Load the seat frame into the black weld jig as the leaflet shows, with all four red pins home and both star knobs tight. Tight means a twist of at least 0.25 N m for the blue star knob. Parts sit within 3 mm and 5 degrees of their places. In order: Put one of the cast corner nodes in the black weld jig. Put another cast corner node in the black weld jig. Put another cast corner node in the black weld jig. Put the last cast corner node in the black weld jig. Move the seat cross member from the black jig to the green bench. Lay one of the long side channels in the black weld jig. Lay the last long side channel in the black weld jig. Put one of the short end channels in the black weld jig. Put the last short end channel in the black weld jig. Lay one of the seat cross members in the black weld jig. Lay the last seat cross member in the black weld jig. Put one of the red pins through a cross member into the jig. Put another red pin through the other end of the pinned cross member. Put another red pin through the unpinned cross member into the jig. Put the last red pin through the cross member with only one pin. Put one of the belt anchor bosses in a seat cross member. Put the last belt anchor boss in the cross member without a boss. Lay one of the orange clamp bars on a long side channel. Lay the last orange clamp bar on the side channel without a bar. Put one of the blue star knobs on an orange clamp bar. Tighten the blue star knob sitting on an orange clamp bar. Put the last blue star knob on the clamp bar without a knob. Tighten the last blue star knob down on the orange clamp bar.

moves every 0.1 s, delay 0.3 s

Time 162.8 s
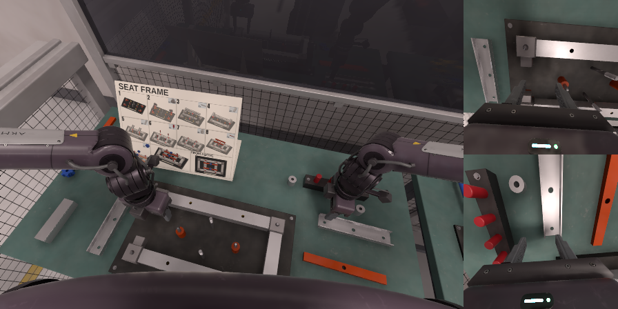C556 R577672313500600500473500404060e621558271 L439660306500600500596500473060e382552277 E503556

L449505516
L449506516
L449507516
L450508515
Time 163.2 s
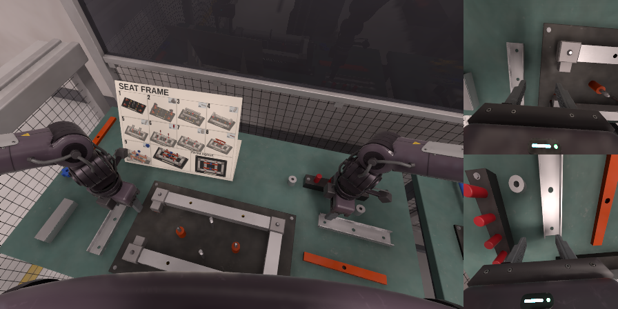C556 R577672313500600500473500404060e621558271 L419662312500600500596500472060e376553265 E503556

L452509514501501501500
L458509513
L466508510
L478508507
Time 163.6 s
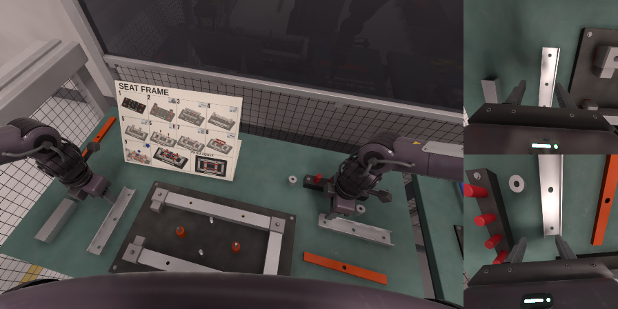C556 R577672313500600500473500404060e621558271 L397666319500600500596500472060e375554262 E503556

L487507503
L495503501
hold
hold
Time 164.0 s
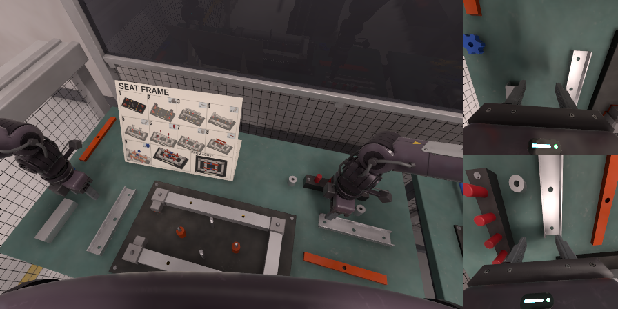C556 R577672313500600500473500404060e621558271 L384670323500600500596500471060e376555264 E503556

hold
hold
hold
L502499499
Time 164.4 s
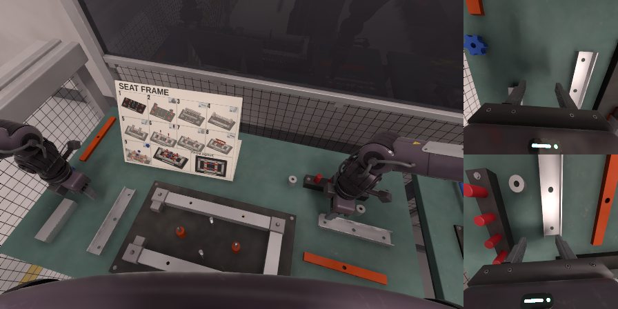C556 R577672313500600500473500404060e621558271 L383670324499600501596501471060e376555264 E503556

hold
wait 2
B498502500
B491510500
B482522500
